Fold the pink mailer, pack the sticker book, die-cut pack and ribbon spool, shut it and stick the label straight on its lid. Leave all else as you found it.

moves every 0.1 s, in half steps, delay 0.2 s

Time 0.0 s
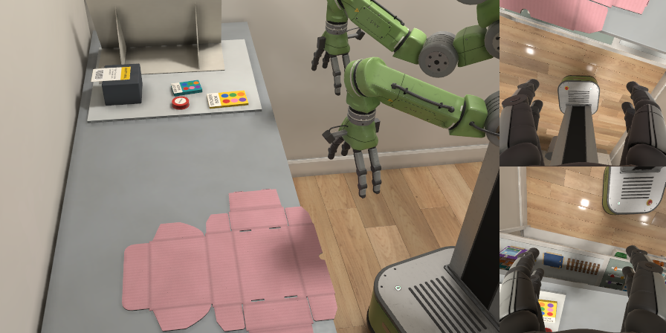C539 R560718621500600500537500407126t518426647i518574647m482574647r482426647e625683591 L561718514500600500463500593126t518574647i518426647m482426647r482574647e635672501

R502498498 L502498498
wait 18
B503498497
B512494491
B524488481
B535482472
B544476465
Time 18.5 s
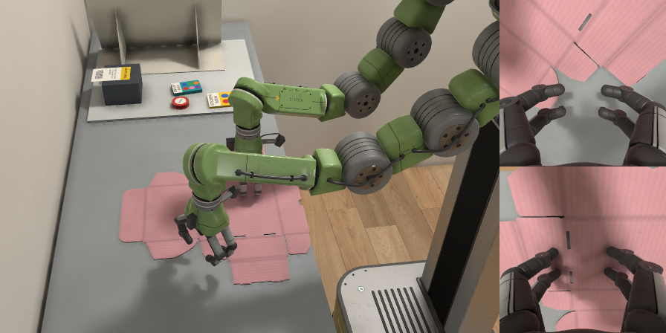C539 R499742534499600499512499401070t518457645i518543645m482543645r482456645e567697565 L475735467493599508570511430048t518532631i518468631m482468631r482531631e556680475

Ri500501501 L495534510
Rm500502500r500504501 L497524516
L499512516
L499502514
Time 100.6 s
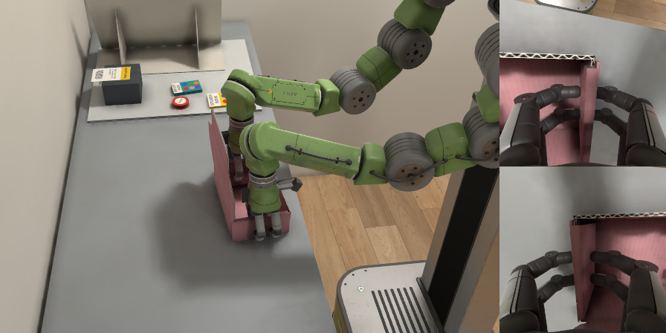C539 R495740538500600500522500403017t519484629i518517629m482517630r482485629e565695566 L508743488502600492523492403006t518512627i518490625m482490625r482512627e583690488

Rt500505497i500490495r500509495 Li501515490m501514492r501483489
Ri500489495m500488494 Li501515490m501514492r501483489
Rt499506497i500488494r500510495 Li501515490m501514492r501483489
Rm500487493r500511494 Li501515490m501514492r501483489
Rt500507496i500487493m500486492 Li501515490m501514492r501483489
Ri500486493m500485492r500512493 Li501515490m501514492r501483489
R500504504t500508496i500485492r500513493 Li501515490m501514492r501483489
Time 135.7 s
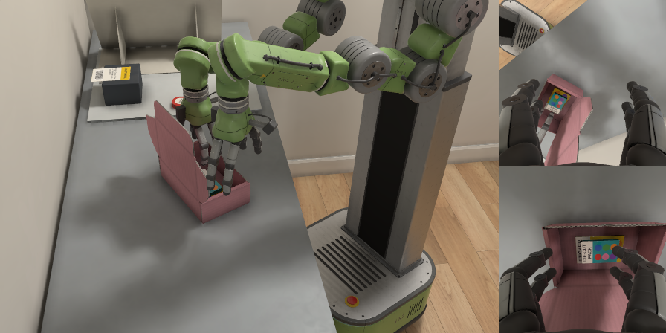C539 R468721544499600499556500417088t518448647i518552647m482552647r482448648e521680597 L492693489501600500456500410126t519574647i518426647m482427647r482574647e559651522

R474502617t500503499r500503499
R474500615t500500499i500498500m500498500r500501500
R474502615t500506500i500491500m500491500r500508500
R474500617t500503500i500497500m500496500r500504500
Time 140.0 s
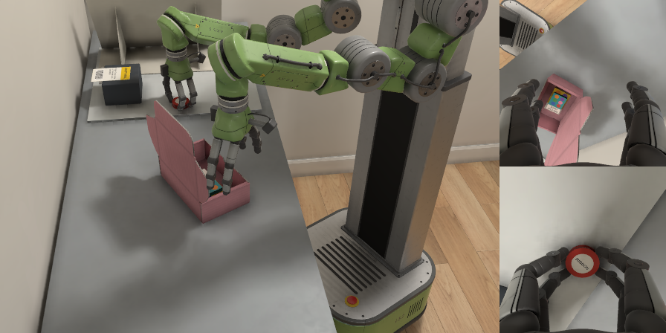C539 R448740624500600500556500417039t518472647i518527647m482526647r482473647e525687626 L492693489501600499456500410126t519574647i518426647m482427647r482574647e559651522

hold
Rr500514496
R502496500i500487496m500487496
R502488500
R502478500t500508497
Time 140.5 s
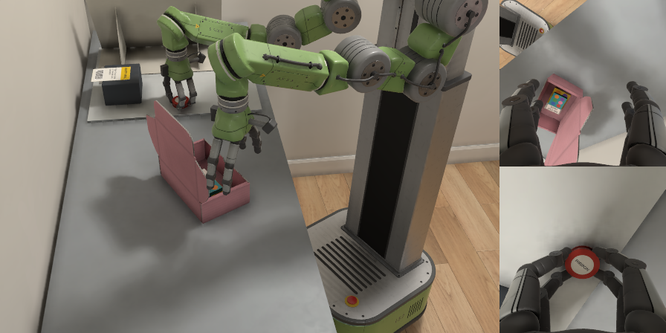C539 R448740624500600500556500417029t519477646i518522645m482522645r482478646e525687626 L492693489501600499456500410126t519574647i518426647m482427647r482574647e559651522

R504466500
R504454500
R502446500
R502442500
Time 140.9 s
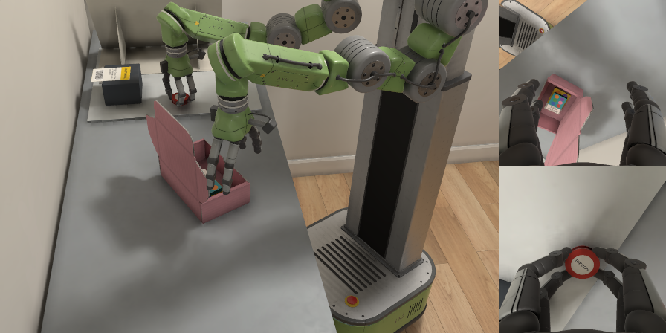C539 R448736624500600500556500417029t519477646i518522645m482521646r482478646e525686626 L492693489501600499456500410126t519574647i518426647m482427647r482574647e559651522

R502440500
R502444500
R502462500
hold
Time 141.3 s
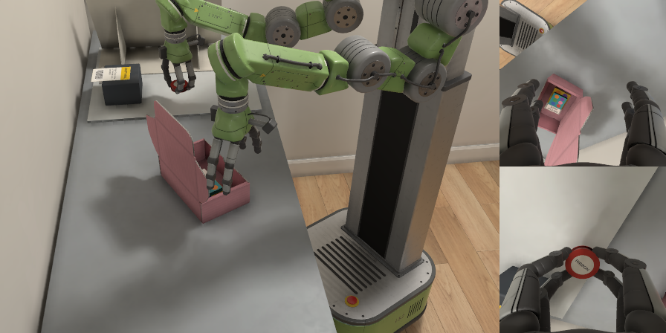C539 R448725624500600500556500417029t519477645i518522645m482521646r482478646e523680626 L492693489501600499456500410126t519574647i518426647m482427647r482574647e559651522

hold
hold
hold
hold
R504498498
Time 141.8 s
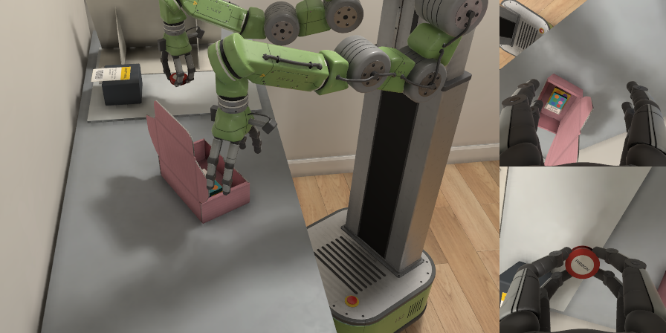C539 R448720624500600500556500417029t519477645i518522645m482521646r482478646e523678626 L492693489501600499456500410126t519574647i518426647m482427647r482574647e559651522

hold
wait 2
R508498476
R513498449
R522498417
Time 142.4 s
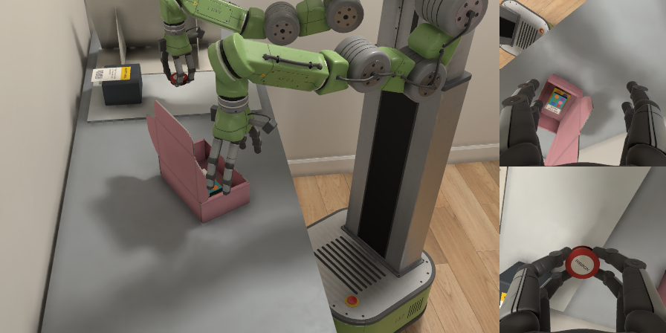C539 R448720624500600500556500417029t519477645i518522645m482521646r482478646e523678626 L492693489501600499456500410126t519574647i518426647m482427647r482574647e559651522

R529500396
R532500380
R533500374
R533500372
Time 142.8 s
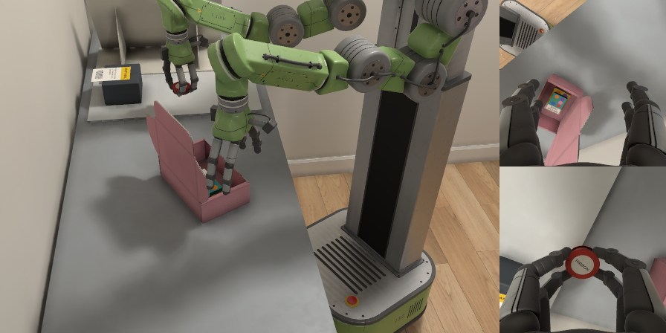C539 R452720608500600500556500417029t519477645i518522645m482521646r482478646e525679622 L492693489501600499456500410126t519574647i518426647m482427647r482574647e559651522

R533500372
R533498372
R533498374e483498449
R533500372e486492445
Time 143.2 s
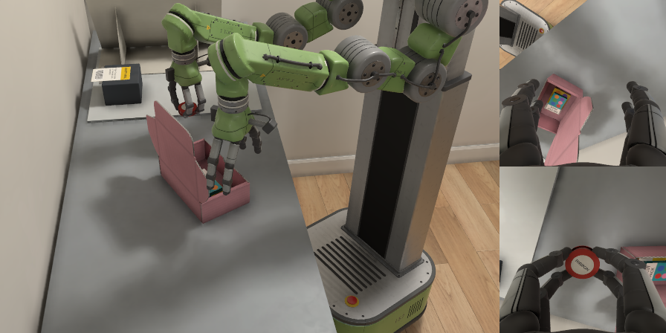C539 R458721582500600501556501417029t519477645i518522645m482521646r482478646e525681614 L492693489501600499456500410126t519574647i518426647m482427647r482574647e559651522

R533500372e482494439 Le498498498
R533498372
R532502376
R527522394
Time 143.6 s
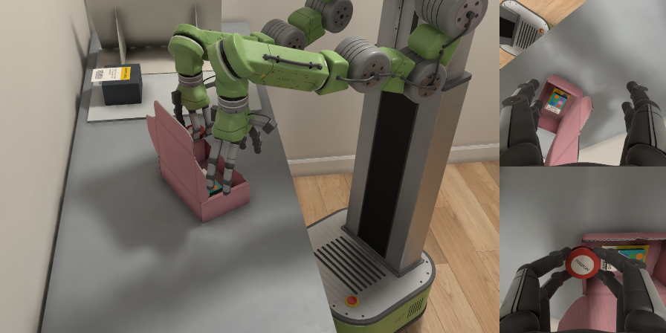C539 R465721555500600501556501417029t519477645i518522645m482521646r482478646e522680602 L492693489501600499456500410126t519574647i518426647m482427647r482574647e559651522

R521548419
R511558455
R505554484
R500544500
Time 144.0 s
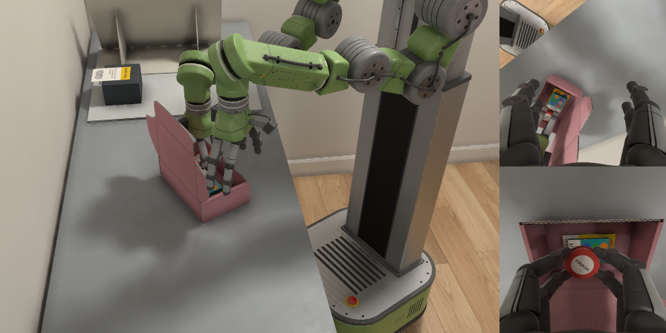C539 R471726532500600501556501417029t519477645i518522645m482521646r482478646e520681589 L492693489501600499456500410126t519574647i518426647m482427647r482574647e559651522

R500532504t499506499i501490498m501490497r501510497
R500516504t500502499i500497499m500496499r500504499
Rt500499500i500501500m500501500r500499500
Rt500499500i500501500m500501500
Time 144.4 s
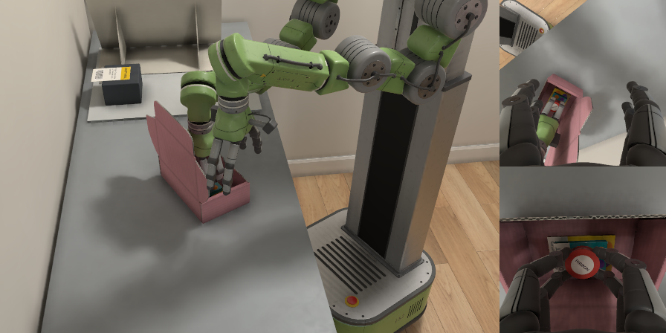C539 R471736530500600500556500417029t519477646i518522645m482522646r482478646e520685589 L492693489501600499456500410126t519574647i518426647m482427647r482574647e559651522

Rt500499500i500501500m500502500r500498500
Rt500499500m500501500r500499500
Rt500498500i500502500m500502500r500498500
Rt500497500i500503500m500503500r500497500
Rt500498500i500503500m500502500
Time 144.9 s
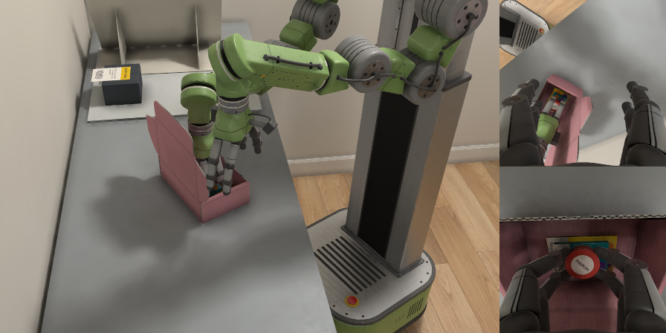C539 R471737530500600500556500417033t519474646i518524646m482524646r482475646e520686589 L492693489501600499456500410126t519574647i518426647m482427647r482574647e559651522

Rt500500499
Rt500499500i500502500m500502500r500498500
Rt500497500i500504500m500505500r500496500
Rt500496501i500504501
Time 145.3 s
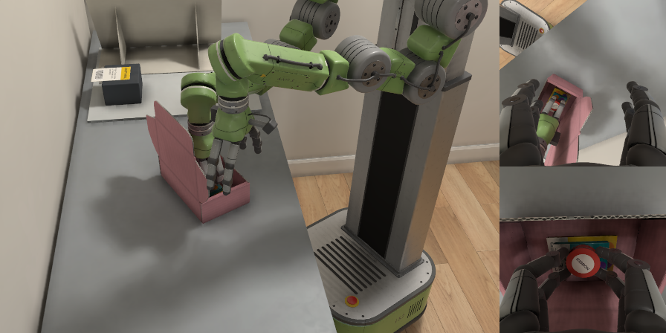C539 R471737530500600500556500417039t519472646i518527646m482526646r482473646e520686589 L492693489501600499456500410126t519574647i518426647m482427647r482574647e559651522

Rm500504501r500497501
Rt500497501i500504501m500504501r500496501
Rt500497500i500504500m500504500
Rm500503500
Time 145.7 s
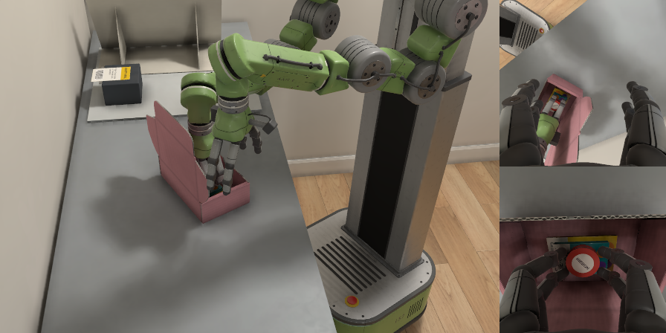C539 R471737530500600500556500417046t519469646i518531647m482531646r482469646e520686589 L492693489501600499456500410126t519574647i518426647m482427647r482574647e559651522

hold
Rr500499500
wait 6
R502478504t500501500i500498500m500498500r500502500
R504458506t500505500i500492499m500492499r500508499
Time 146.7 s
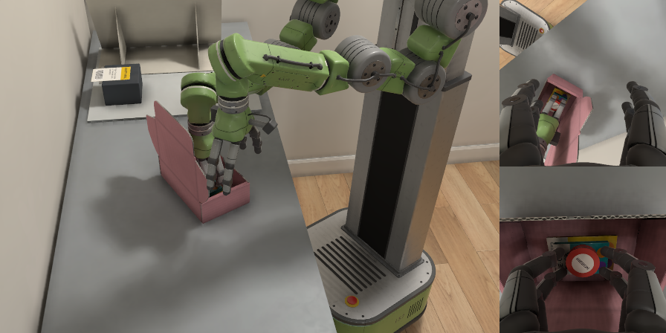C539 R471737530500600500556500417053t519466646i518535646m482534647r482466647e520686589 L492693489501600499456500410126t519574647i518426647m482427647r482574647e559651522

R508438507i500495500m500495500r500505500
R510426507500498500500t500501500i500498500m500498500
R512418507500488500500t500505499i500493499m500493499r500508499
R512420507502476500500t500504500i500496500m500496500r500505500
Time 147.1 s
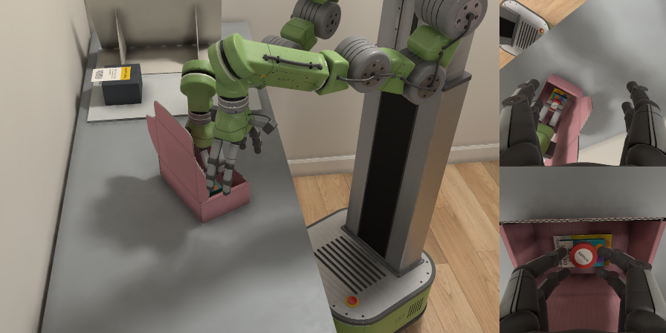C539 R472727531500600500556500417043t519470646i518529646m482529646r482471646e520683589 L492693489501600500456500410126t519574647i518426647m482427647r482574647e559651522

R512420507502460498500i500496500m500496500
R511418509500448498500t500503501i500497501m500496501r500503501
R513420511500444500500t500504500i500496500r500503500
R513420509502442500500t500504500i500496500m500495500r500505500
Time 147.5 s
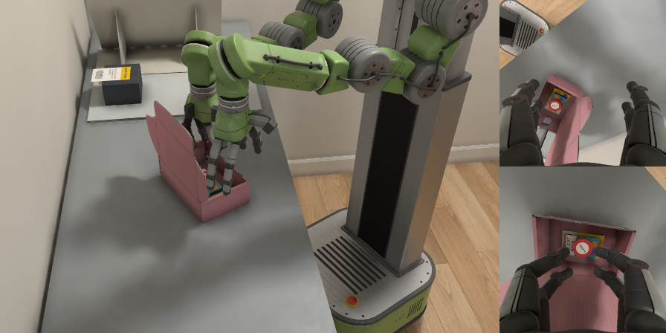C539 R474710532500600500572500431035t519474646i518525646m482525646r482476646e521673589 L492693489501600500456500410126t519574647i518426647m482427647r482574647e559651522

R510420505502442500500t500505500i500495500m500495500
R502420500500442500500t500504500i500496500m500495500r500505500
R488422493500444500500t500504500i500496500m500495500r500504500
R475426486500444500500t500504500i500496500m500495500r500505500
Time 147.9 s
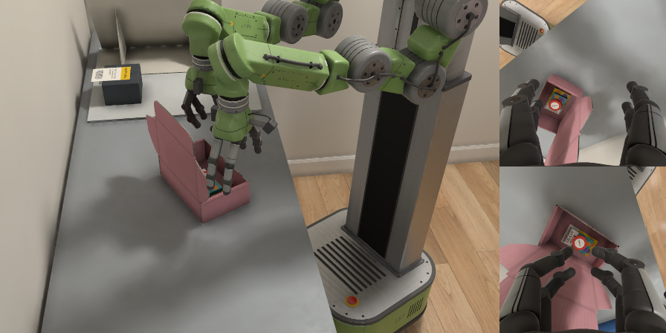C539 R476694533500600500594500466025t519479646i518521646m482520647r482480647e522659590 L492693489501600499456500410126t519574647i518426647m482427647r482574647e559651522

R463434477500442500500t500504500i500496500m500496500r500504500e464438466
R456444471500442500500t500504500i500496500m500495500r500505500e457454457
R446462464500444500500t500504500i500496500m500496500r500504500
R440480462500442502500t500504500i500496500m500495500r500505500
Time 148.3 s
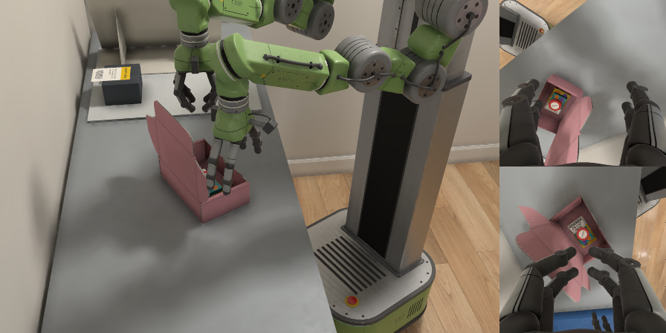C539 R470679529500600500600500507016t519484646i518516646m482515647r482485647e518644586 L492693489501600499456500410126t519574647i518426647m482427647r482574647e559651522

R446492466498442502500t500504500i500496500m500494500r500505500e455484461
R460498473498446502500t500504500i500496500r500505500e464496470 L502498502
R479500487498466502500t500504500i500496500m500494500r500505500e479502483
R494500498t500504500i500495500r500504500e490504493
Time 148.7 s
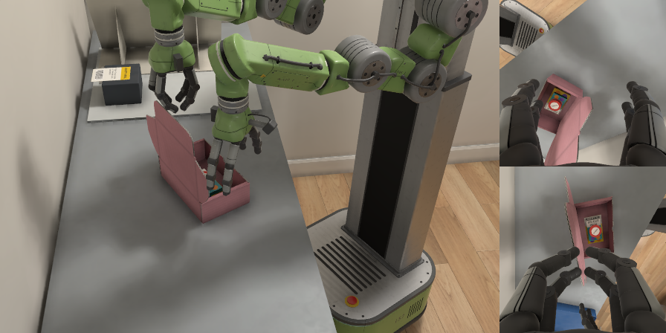C539 R458675522501600501588499547007t519489646i518512646m482509647r482491647e508636577 L492693489501600499456500410126t519574647i518426647m482427647r482574647e559651522

Rt500504500i500495500e496506498
Rt500504500i500495500r500503499
R502502502t500504498i500494497m500491496r500510496 Lt500497500i500503500m500503500r500497500
R502514502500500500500t499514493i500480489m500478488r500523488 Lt500495500i500505500m500505500r500495500
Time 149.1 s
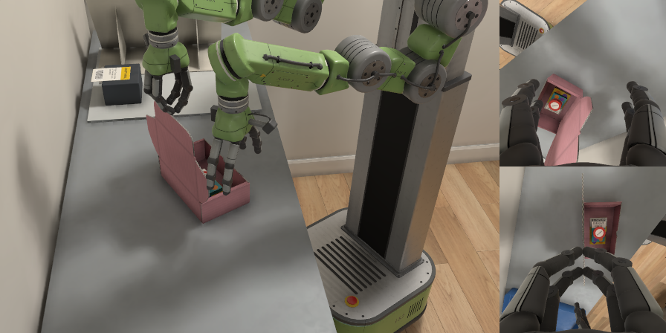C539 R456675520500600500583500556000t519493647i518507647m482506648r482493648e506636575 L492693489501600499456500410126t519574647i518426647m482427647r482574647e559651522

R504526504500498500500t499508496i500487494m500485493r500515493 Li500505500m500505500
R506526504t500503499i500496498m500493497r500507497 Lt500496500i500504500m500505500r500496500
R509520509498500502500t500502499m500494497r500506497 Lt500497500i500504500m500505500r500496500
R525512518493500510500t500502499i500496498r500506497 Lt500497500i500504500m500504500r500496500
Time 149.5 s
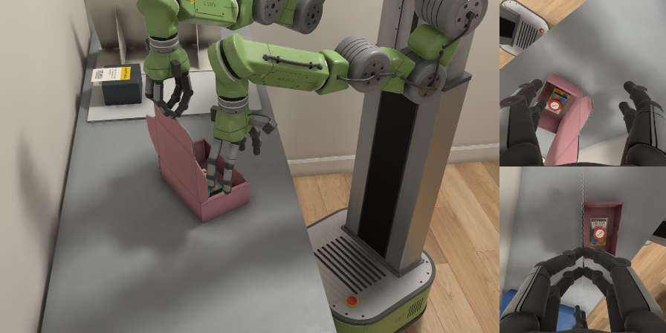C539 R456679521500600500583500556000t518495646i518506646m482505647r482495647e506639576 L492693489501600500456500410122t519569647i518432647m482432647r482569647e559651522

R538512527487500519500i500496498m500494497r500506497 Lt500495500i500504500m500504500r500496500
R544516531482500529500t500504498i500494497m500489495r500509496 Lt500497500i500504500m500504500r500496500
R544524529477500537500m500489496 Lt500495500i500504500m500504500r500496500
R540534527475500540500 Lt500498500i500504500m500504500r500496500
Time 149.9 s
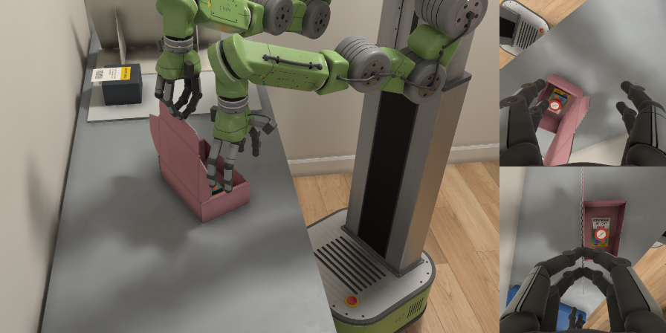C539 R461681524490599493582512556000t518495646i518505645m482505647r482495646e512648581 L492693489501600500456500410112t519564647i518437647m482437647r482564647e559651522

R536544527475500540500r500510497 Lt500495500i500504500m500504500r500496500
R531556522475500536500t500505498i500493498m500489496 Lt500495500i500504500m500504500r500496500
R523564516480500535500e569596575 Lt500495500i500504500m500504500r500496500e498498500
R513564509482502531500 Lt500493500i500504500m500504500r500496500
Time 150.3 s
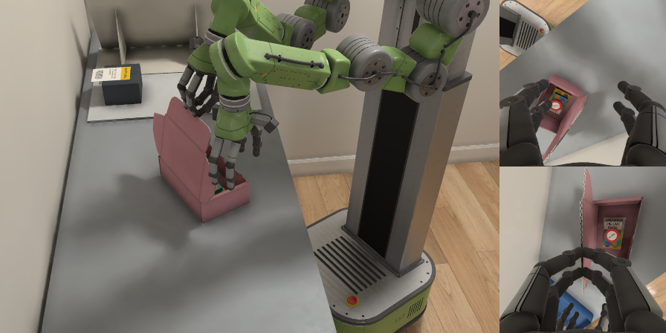C539 R469684529461588473573547549000t518495646i518505645m482504647r482494646e527671594 L493693489501600499456500410102t519559647i518441647m482442647r482559647e559651522

R508546507484502527500i500493497r500511496 Lt500496500i500504500m500504500r500494500
R506526504491500517500 Lt500493500i500504500m500504500r500496500
R506512504 Lt500500499i500504500m500505500r500496500
Lt500499500i500504500r500496500
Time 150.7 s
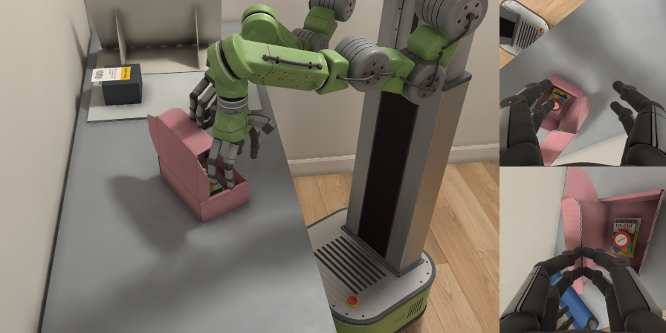C539 R471693531444574462561567541000t518494646i518505646m482505648r482494647e540688608 L492693489501600500456500410091t519553647i518446647m482447647r482554647e559650522

Lt500499500i500504500m500503500r500496500
hold
Lt500499500i500504500m500504500r500497500
R500504500 Lt500492500i500514500m500515500r500486500
Lt499500500i500502500m500502500r500498500
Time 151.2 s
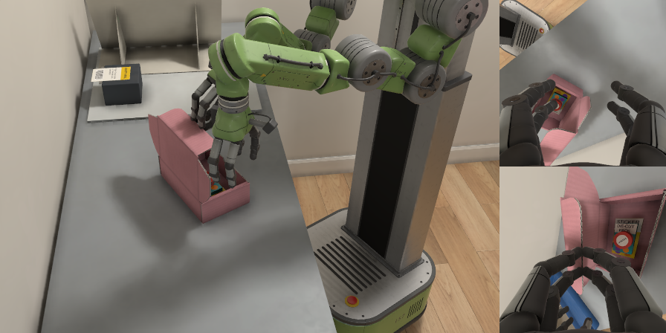C539 R472694531443573461560569541000t518494646i518505646m482505648r482494647e541690611 L492693489501600499456500410083t519550647i518451647m482451647r482549647e559650522

Lt500500499i500497500m500497500r500502500
Lt500503500m500492500
hold
R498498500502500496500 Lt500497501i500501500m500501500r500499500
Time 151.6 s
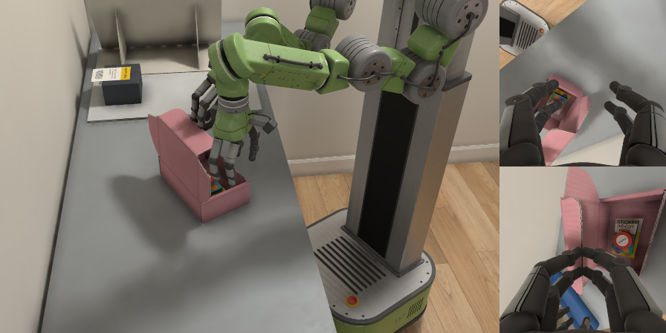C539 R472694531443573462560569541000t518494646i518505646m482505648r482494647e541690610 L492693489501600499456500410078t518548646i518454647m482455647r482546647e559650522

R485468491513500481500 Lt500495500i500506500m500507500r500494500
R473436482524500466500 Lt500498500i500502500m500501500r500498500
R467422478529500460500 Lt500499500i500502500m500502500r500498500
R467430478527500458500 Lt500490499i500514498m500514498r500486498
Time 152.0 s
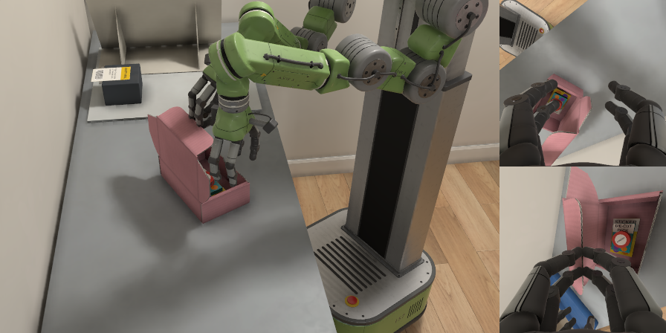C539 R470689530450580466566560545000t518494646i518505646m482504648r482495647e538686607 L492693489500600499456500410074t518545647i518455647m482456647r482544647e559650522

R467448510517498463500t500504498i500494497m500491495r500509496 Lt500498500i500503500m500503500r500497500
R464472552502498472500t500503499i500497499m500496497r500505498 Lt500496500i500503500m500503500r500497500
R461494578493496478500t500495500i500505500m500505498r500495499 L500496504504506504500t500498500i500499500m500499500r500501500
R454500583490496477500t500498500i500502500m500501499r500499499 L494496504507514511500t500499500i500501500m500501500r500499500
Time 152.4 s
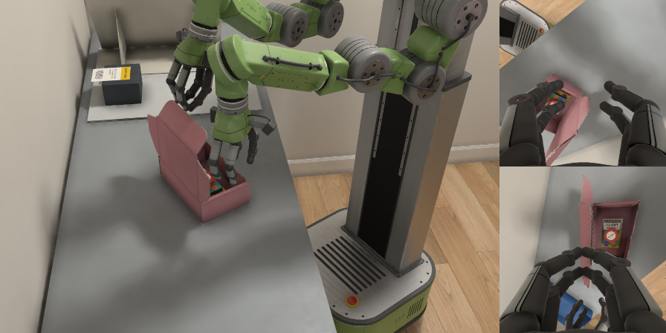C539 R463678529475595480578532553000t518493646i518505646m482506648r482494647e522661591 L492693488501600500456500410062t518540647i518462646m482462646r482537646e559650522

R445504576490496475500t500495500i500506500m500505499r500494499 L488500501509520515500t500495500i500504500m500503500r500497500
R437508566492496477500t500498500i500502500m500502500r500498500 L484504497511520515500t500495499i500507499m500507499r500493499
R434514560492496477500t500494500i500507500m500507500r500493500 L484504493511520515500t500499500i500501500m500501500r500499500
R434520556492496477500t500498500i500502500m500502500r500498500 L486502495511520515500t500496500i500504500m500504500r500496500
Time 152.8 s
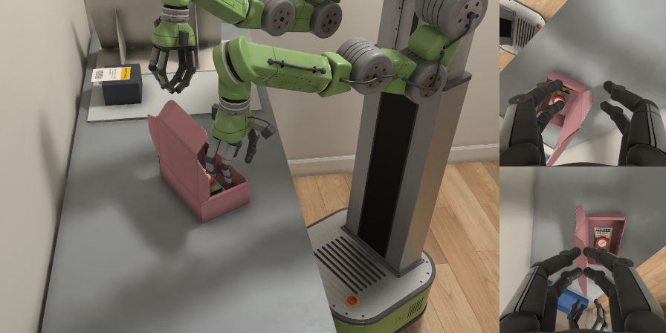C539 R453678545492596472582522553004t518489647i518510646m482509646r482491646e514658599 L490693489493600505447501415058t518537647i518463646m482463647r482537647e560652521

R439534542492496477500t500495500i500507500m500507500r500493500 L488500497511522515500t500498500i500503500m500503500r500497500
R448552527491498479500t500499500i500502500m500502500r500498500 L488498499513522515500t500489498i500516497m500516497r500484497
R461560509491498479500t500494500i500507500m500507500r500493500 L488500499511520515500t500498500i500502500m500502500r500498500
R474560496491498479500t500493500i500508500m500508500r500492500 L488502497511520515500t500496501i500503501m500503501r500497501
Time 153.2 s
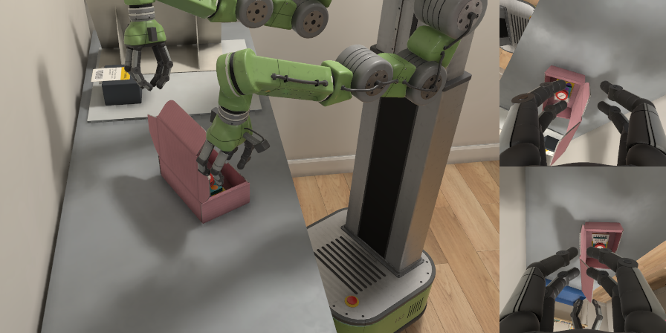C539 R439684555509594466583511555014t518485647i518515646m482514646r482486646e501654604 L486694488485598515434501425049t518533646i518468646m482468646r482532646e560654517

R486540493493498485500t500493500 L486500495511520517500t500500501i500498502r500502502
R498518496 L486500495511520517500t500493499i500510498m500511498r500490498
R504502498500500500500 L488502497511520515500t500497500i500503500m500503500r500497500
L490500497511520515500t500496499i500505499m500505499r500495499
